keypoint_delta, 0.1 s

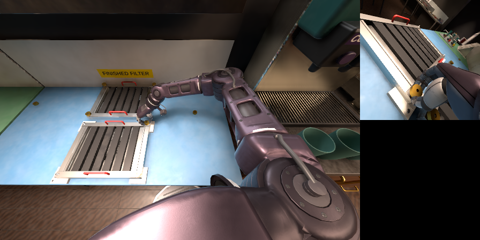R -175 526 342, -2 100 -2, -97 -2 -26, 18, tips 11 24 104, 21 55 105, 5 54 105, -9 35 47, -18 35 43. Base. Head -20 56. Camera 574, 0 83 56, 100 0 0

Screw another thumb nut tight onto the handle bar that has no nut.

R494499509488500499517501507t501505499i500497500m500497499r500500500l500500500 B500500500 E501500
